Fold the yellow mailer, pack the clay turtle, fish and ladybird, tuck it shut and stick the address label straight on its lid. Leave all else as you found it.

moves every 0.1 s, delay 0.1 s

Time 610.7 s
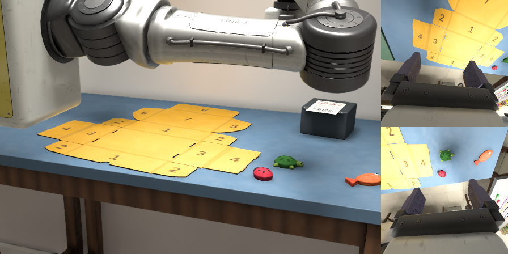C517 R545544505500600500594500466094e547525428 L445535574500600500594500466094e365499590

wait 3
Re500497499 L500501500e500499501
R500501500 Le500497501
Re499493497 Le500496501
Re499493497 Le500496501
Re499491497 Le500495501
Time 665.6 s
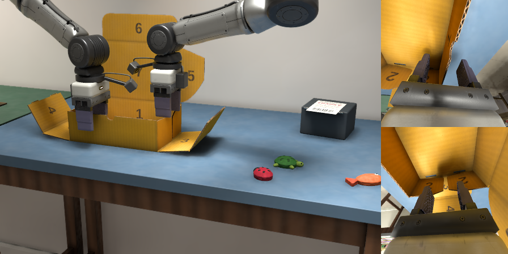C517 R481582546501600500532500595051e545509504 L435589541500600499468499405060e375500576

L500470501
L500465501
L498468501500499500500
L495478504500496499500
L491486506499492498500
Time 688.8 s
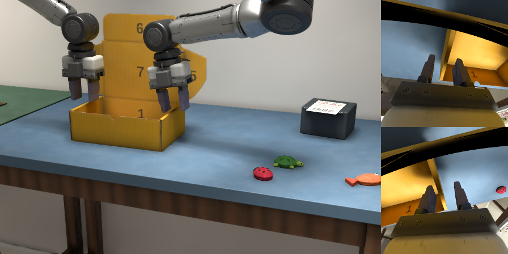C517 R486580545516599494593483468040e543513503 L426578566500600500595500467041e359487580

R532489481501511501500e528488476 L491479501500506501500
R542491476501514501500e533486466 L490479502499508500500
R546492474501516501500e534484460 L489480503499510500500
R546494473501517501500 L487481503500511500500
R544495474502517501500 L485482504500512500500
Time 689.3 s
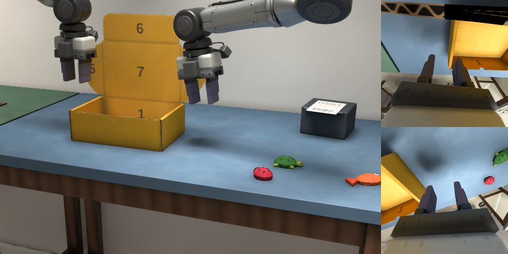C517 R505573534513599493583485447040e558506489 L420565567500600500589500454041e352478581

R538497477502517500500 L484483504500513500500
R530499481502516500500 L482484504500514500500
R524501484502516501500 L481485505500515500500e482482496
R521502486502517501500 L480486505500517500500e481482495
R521503486501518501500 L479487505500518500500e479488492
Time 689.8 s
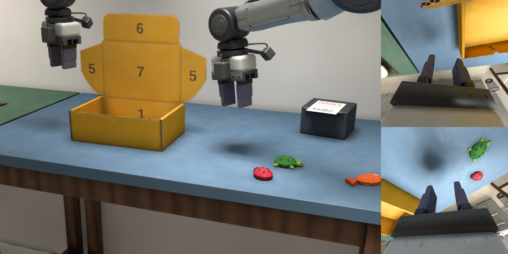C517 R522572524510599493564488424040e568499470 L411557569500600500574500433041e343469579

R519503486502519501500 L477489505500518501500e473495489
R518503486502519501500 L478491505500517500500e475497488
R518503487502519501500 L480494504500516500500
R518503488502519501500 L485496504500513500500
R517504488502519501500 L490498503500509500500e490500494
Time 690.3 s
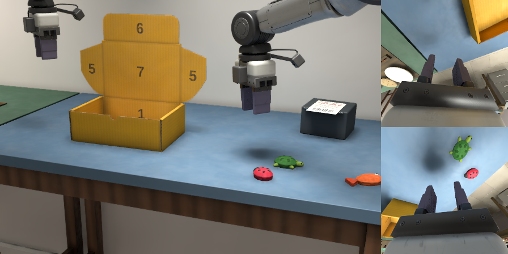C517 R531573517506600494538492408040e572495458 L401552572500600500552500415041e330465574

R517504488502519501500 L495499502500505500500e492504495
R517504489502518500500
R516506489502518500500 L499500500
R514508491502518501500 L500500500
R513511491502518501500
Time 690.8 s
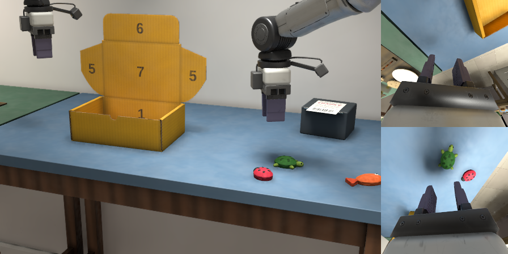C517 R541576511503600496501496400040e573491449 L398551573500600500544500410041e327465572

R512513491502518501500
R511513492502517501500
R510512493502515501500
R507510495501512501500
R505507497501508500500
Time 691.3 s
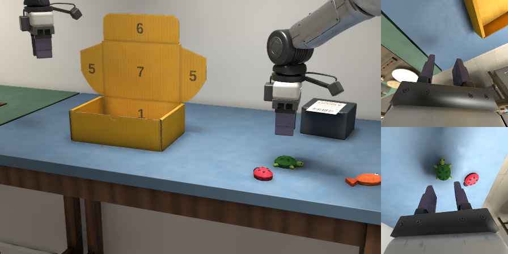C517 R547582507500600499471499404040e573491444 L398551572500600500544500410041e327465572

R502504499501504500500
R501501499
hold
hold
hold
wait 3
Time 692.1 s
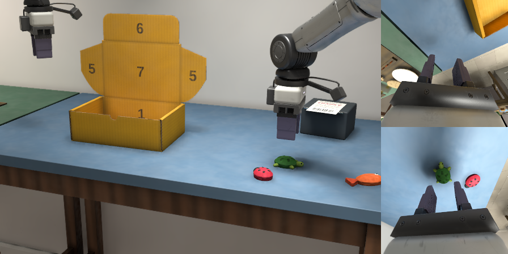C517 R548583506500600500466500406040e573491443 L398551572500600500544500410041e327465572

hold
R499514502500504500526e498508507
R498527503500508500500e495516512
R497532503500507500500 L500500500
R499528501
R500522499
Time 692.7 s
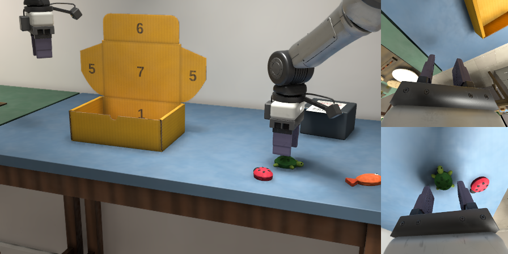C517 R547594507500600500459500409057e571496447 L398551573500600500544500410041e327465572

R500515499
R500510500
R500506501
R500503500
hold
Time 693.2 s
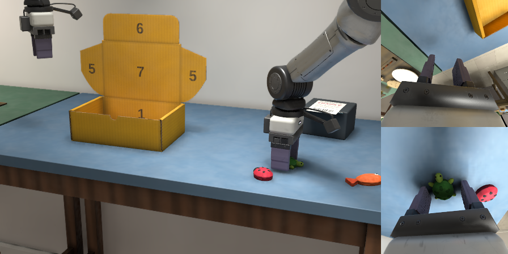C517 R547600507500600500459500409066e569501449 L398551572500600500544500410041e327465572

hold
hold
R500500500500500500476
hold
hold
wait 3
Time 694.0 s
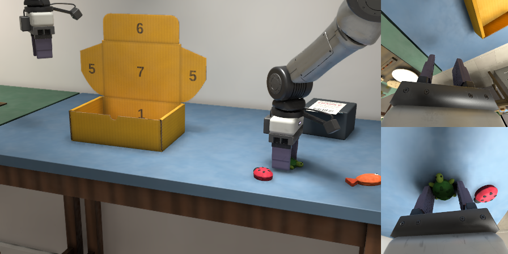C517 R547600507500600500459500409049e569501449 L398551572500600500544500410041e327465572

hold
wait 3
R500487500
R500474501500499500500
R499467503500495500500
R495468505500490500500
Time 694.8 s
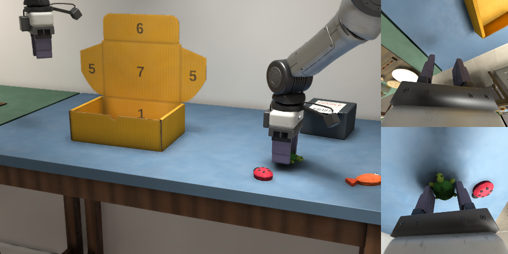C517 R547597507500600500459500409048e571498447 L398551572500600500544500410041e327465572

R490470507500485500500
R488471508499482500500
R487473509499481500500
R487477509500481500500
R487484509500481500500
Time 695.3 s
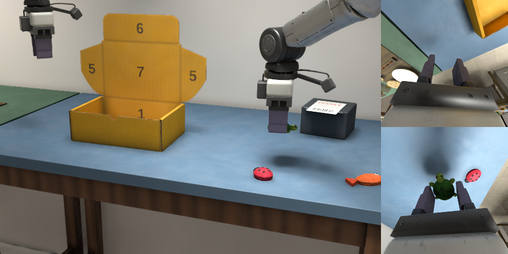C517 R542579510500600499485499401048e573492447 L398551572500600500544500410041e327465572

R486490510500482500500e501499512
R485494511500482501500
R486496511500483501500
R486497510500483500500
R485497510500482500500
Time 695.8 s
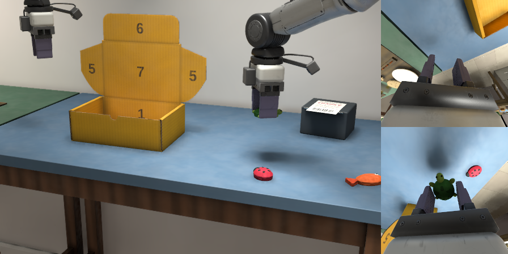C517 R535574515500600499518500402048e573492453 L398551572500600500544500410041e327466572

R484496511500482500500
R483497512500482500500
R483498512500482500500
R482498512500482500500
R482498512500483500500
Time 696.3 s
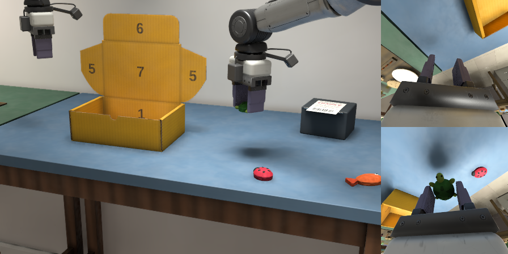C517 R526572521500600499549500413048e571496460 L398551572500600500544500410041e327466572

R480498513500483500500
R478498514500483500500
R475499515500484500500
R469500517500484500500e488510530
R462501520500484500500e484511535
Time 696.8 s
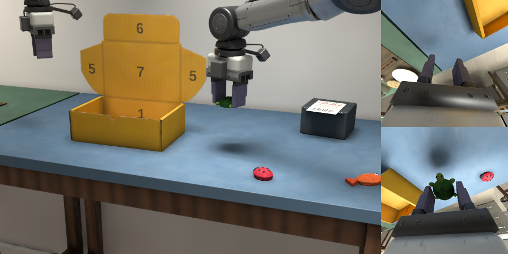C517 R515572528500600499573499432048e567500471 L398551572500600500544500410041e327466572

R456501522500483500500e478514540
R452501523500483501500
R450502523500485501500
R450502523500488500500
R452502523501491500500
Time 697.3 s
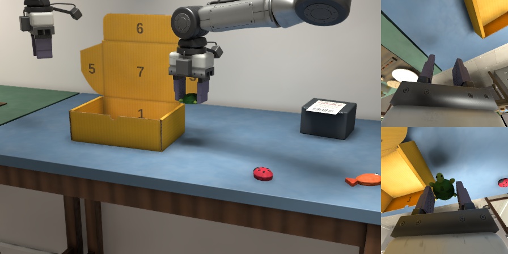C517 R492572539500600499590500456048e555508491 L398552572500600500544500410041e327466572

R453502523501494500500e465510536
R453503523500496500500e462508535
R451503524e458509533
R450503524500499501500e456509529
R451504523e455507526
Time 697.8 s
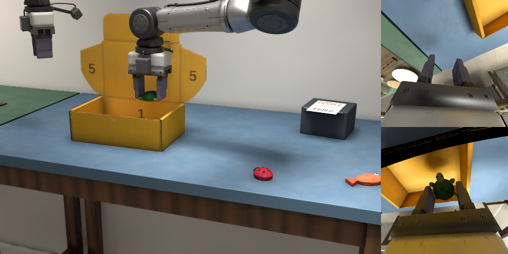C517 R467574552500600499594500466048e535514510 L398551572500600500544500410041e327466572

R455505521501499500500
R460506519
R469508515500499500500
R478511511
R489523506
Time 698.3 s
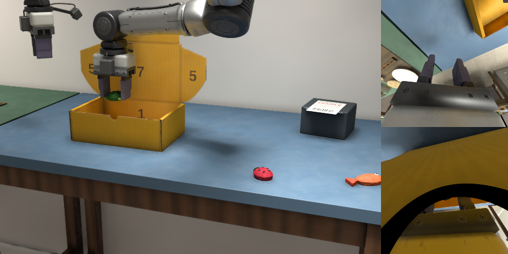C517 R445577562500600499595500468048e514517520 L398551572500600500544500410041e327465572

R496535501
R500540499
R501536499e489510495
R500527500
R500519501
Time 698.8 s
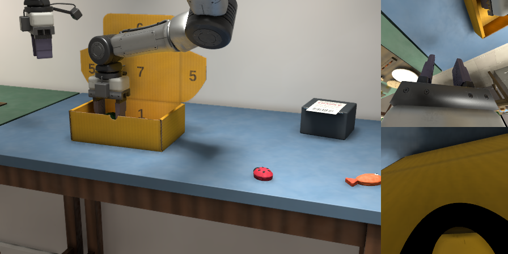C517 R442593564500600499595500468048e505522518 L398552572500600500544500410041e327465572

R500512500
R500507500
hold
hold
hold
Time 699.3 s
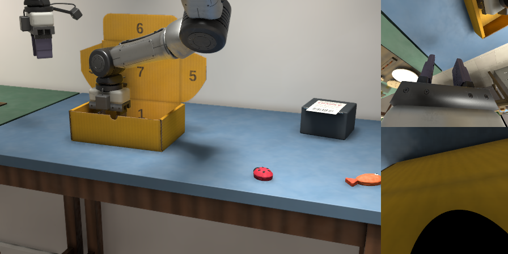C517 R442599564500600499595500468048e503524517 L398551572500600500544500410041e327465572

R500500500500500500515
hold
hold
hold
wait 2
R500491500
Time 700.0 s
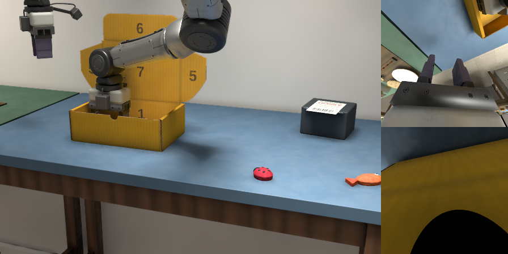C517 R442599564500600499595500468063e503524517 L398551572500600500544500410041e327466572

R500475500
R501459500
R501450501e518482511
R504456499
R510471495
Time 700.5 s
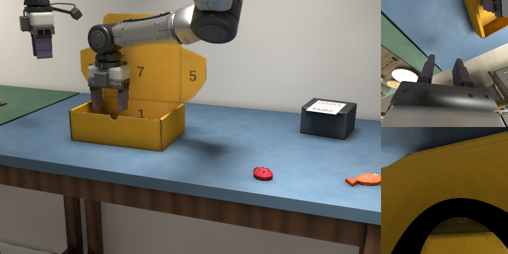C517 R442582564500600500595500468063e509520520 L398552572500600500544500410041e327466572

R521484488
R532491483
R542493479500501500500
R547495476e547493476
R550496473e548490473
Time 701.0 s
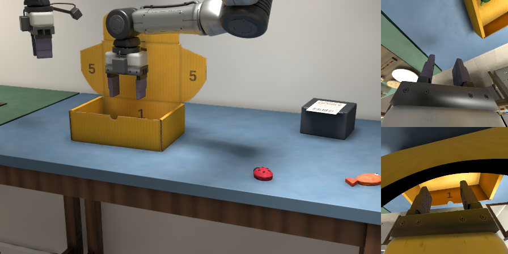C517 R457574556500600500594500467063e524516516 L398551573500600500544500410041e327466572

R552496473e547489469
R551496474499501500500e544489467
R548497476499502500500e539488467
R546498477500503500500e535487466
R546499478500503499500e533486465
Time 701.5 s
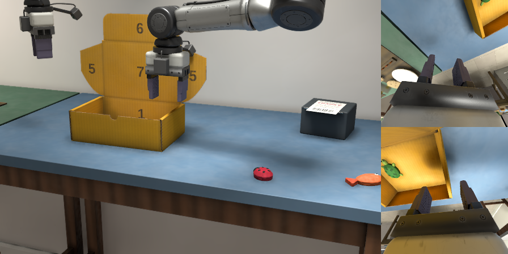C517 R483572543499600499594500465063e548511500 L398551572500600500544500410041e327466572

R546500478500504499500e530485464
R546499479500505500500e528483464
R546499479500505500500
R546499479499505500500
R546499478499506500500
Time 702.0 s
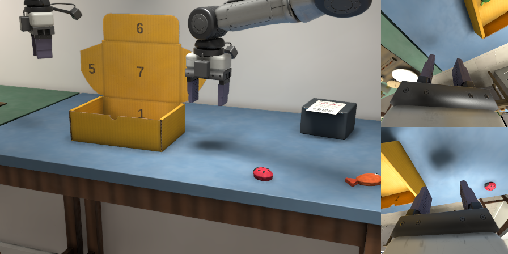C517 R507572531500600500591500458063e564502480 L398552572500600500544500410041e327466572

R546499478500507500500
R546499478500507500500
R546500477500507500500
R546500476500509500500
R547501474500511500500
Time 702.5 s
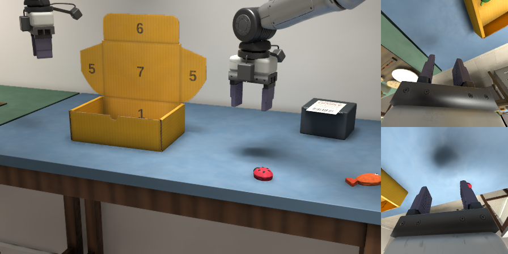C517 R532572519500600500585500447063e573492460 L398551572500600500544500410041e327466572

R547502472500513500500
R548503470500515499500
R547504468500517499500
R547504468500519500500
R545505468500519500500
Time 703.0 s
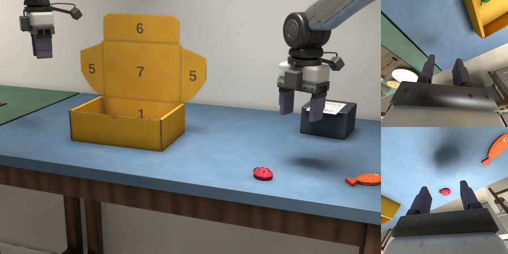C517 R556573504500600500568500426063e576481442 L398551572500600500544500410041e327466572

R544506469500519500500
R541508471500519500500
R538512474500519500500
R533515478500518500500
R528517481499516499500
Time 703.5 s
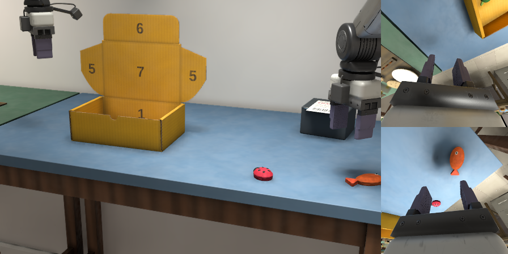C517 R578578489499600500538500408063e576473432 L398551572500600500544500410041e327466572

R521515486499512499500
R513511491500508500500
R507506496500505500500
R503503498
hold
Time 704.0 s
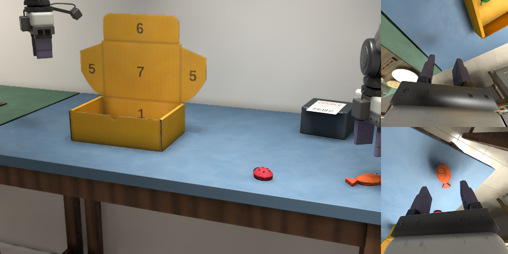C517 R586583483500600499522499402063e575475432 L398551572500600500544500410041e327466572

hold
hold
R499514500500500500497e500506507
R499527500e500515514
R498532501
R499527500
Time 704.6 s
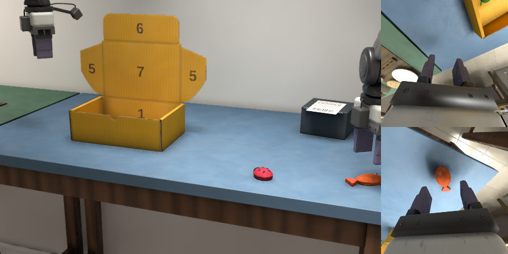C517 R586587483500600499522499402063e575478435 L398551572500600500544500410041e327466572

R500521499
R501516499
R501510500
R500506500
hold
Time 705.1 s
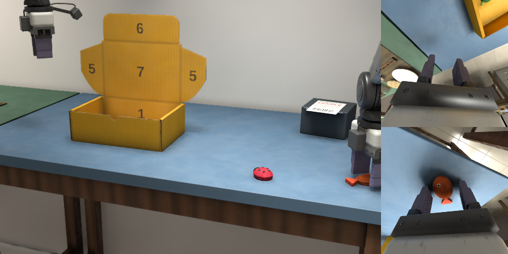C517 R586599483500600499522499402060e574486439 L398551572500600500544500410041e327466572

R500501500
hold
hold
R500500500500500500476
hold
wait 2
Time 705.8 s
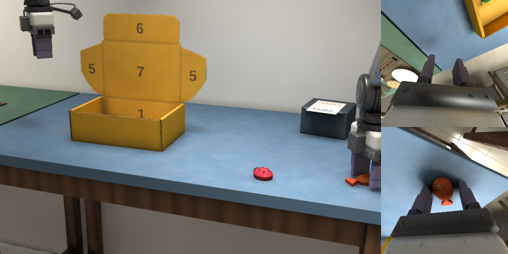C517 R586600483500600499522499402055e574486440 L398551572500600500544500410041e327466572

hold
hold
hold
hold
R500486500
R498472501500499500500
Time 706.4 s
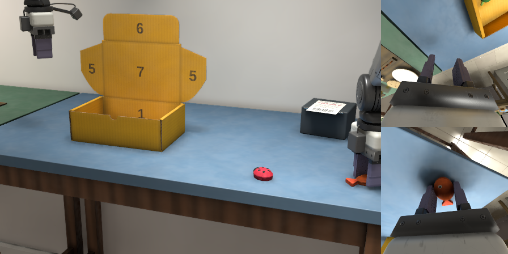C517 R586600483500600499522499402038e574486440 L398551572500600500544500410041e327466572

R491460507501494500500
R480455514500488500500
R471456520500483500500
R466463523500481501500
R462475526500481501500
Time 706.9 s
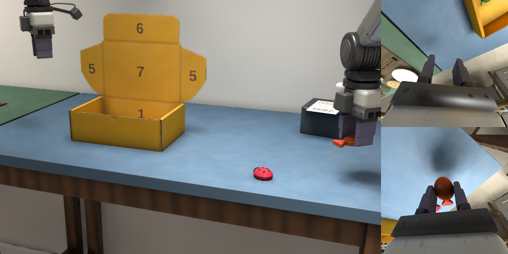C517 R577579489500600500540500408038e576475433 L398551572500600500544500410041e327466572

R459487528500481500500
R456494531500480500500
R454496533500480501500e501516527
R453496533500481501500
R453496533500482500500
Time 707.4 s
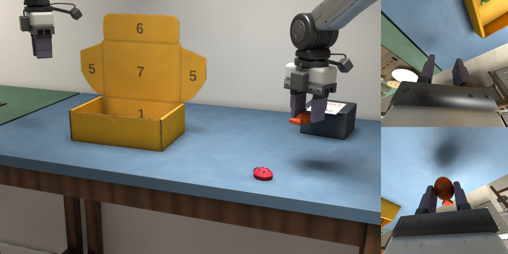C517 R555573505500600500569500428038e576479440 L398551572500600500544500410041e327466572

R452497531500484500500
R451498530500486500500
R450499528500489500500
R450500526500491500500
R449501525500492501500e486521542
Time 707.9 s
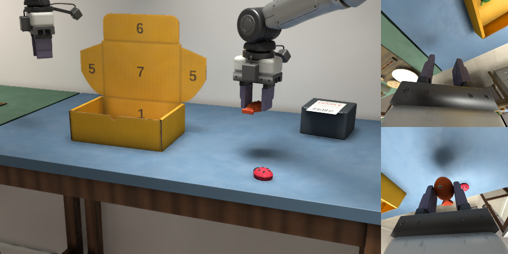C517 R529571521500600499585499448038e573491458 L398551572500600500544500410041e327466572

R448501524500493501500
R448501524500493500500
R448501523500494500500
R449501523500494500500
R450501524500495500500
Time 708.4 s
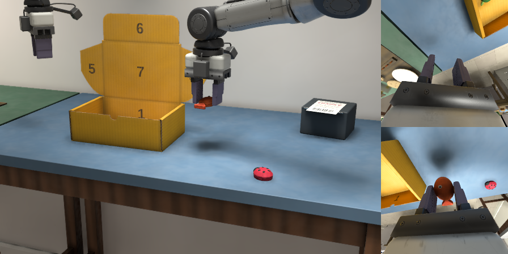C517 R502572533500600499591500459038e563503480 L398551572500600500544500410041e327466572

R451501525500495500500e468515541
R453502525500496500500e467512539
R456505527501497500500e465511537
R460509529500497501500
R467512528
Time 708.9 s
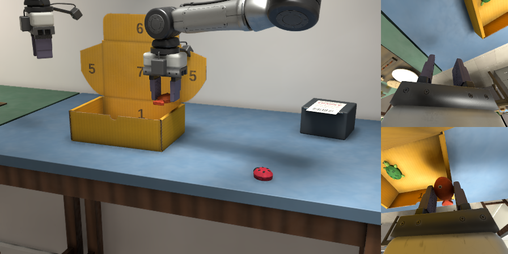C517 R477574547500600500594500466038e546511501 L398552572500600500544500410041e327466572

R475517524500499500500
R486528513
R495538504
R501540499
R501536499
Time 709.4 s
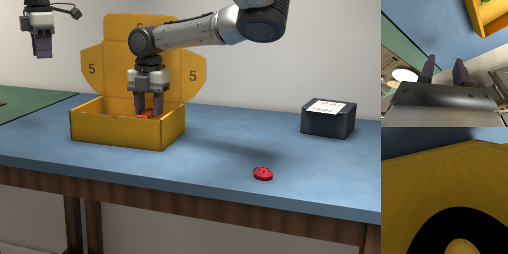C517 R468588555500600499595500468038e532518509 L398551572500600500544500410041e327466572

R500527500e492508498
R500519500
R501511500
R500507500
R500504500
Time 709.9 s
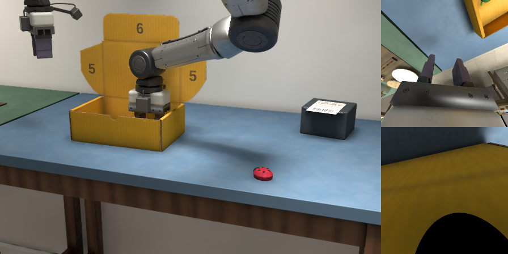C517 R469599555500600499595500467038e528522507 L398551572500600500544500410041e327466572

R500501500
hold
hold
R500500500500500500515
hold
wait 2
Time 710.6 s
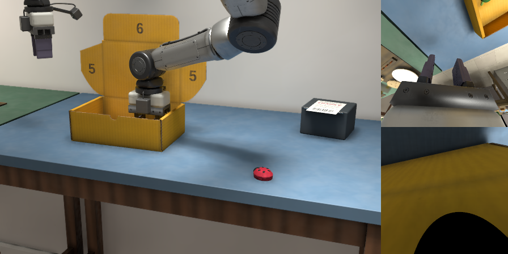C517 R468599555500600499595500468038e527523507 L398551572500600500544500410041e327466572

hold
hold
R500492500
R500476500
R500461500
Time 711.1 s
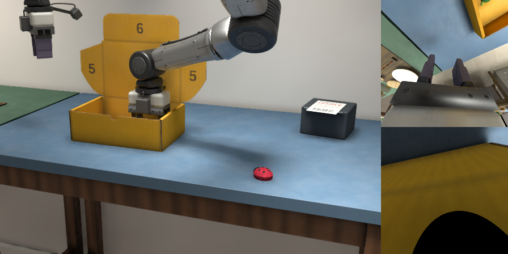C517 R468599555500600499595500468053e528522507 L398551572500600500544500410041e327466572

R501451501e516480507
R505454496
R512464488
R522477475
R532485465
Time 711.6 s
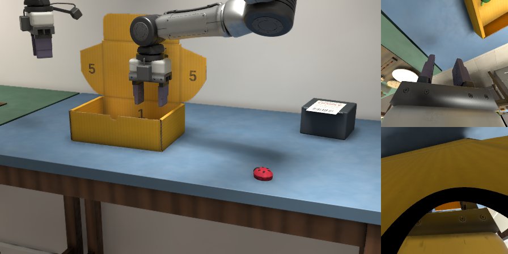C517 R471577553500600500595500468053e537514508 L398551573500600500544500410041e327465572

R540491463
R543495465e538485464
R543497469e535483464
R543498471e533482461
R544499470e529482459
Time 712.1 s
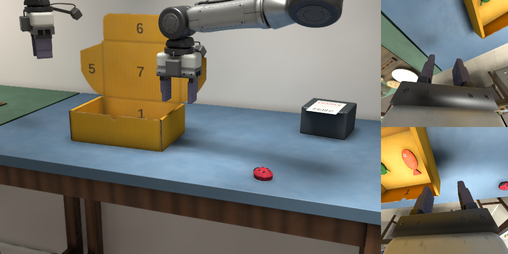C517 R490572535500600500595500468053e556507491 L398552572500600500544500410041e327466572

R543499469e527480458
R542500467
R539502465
R536504460
R533505457
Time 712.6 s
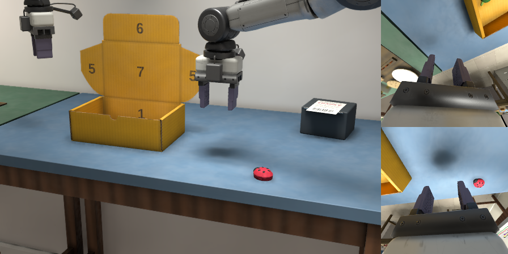C517 R512572519500600499595500467053e570497468 L398551572500600500544500410041e327466572

R532507456
R531509457
R528514461
R522520469
R516521478
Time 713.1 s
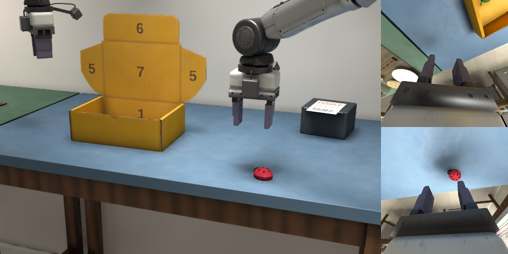C517 R529576496500600499595500468053e575486445 L398551572500600500544500410041e327466572

R511517486
R507510492
hold
hold
R500500500
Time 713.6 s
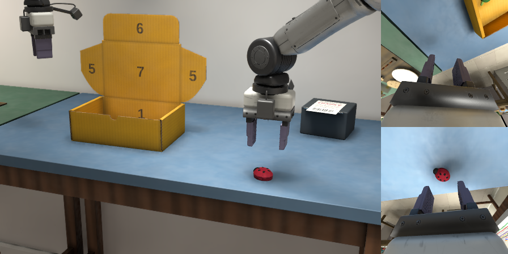C517 R534583489500600499595500468053e575485441 L398551572500600500544500410041e327466572

hold
R499501500500495500505
R499503500500488500500
R498506500500483500500e500502506
R498508499500482500500e500502507
R498509500500483500500
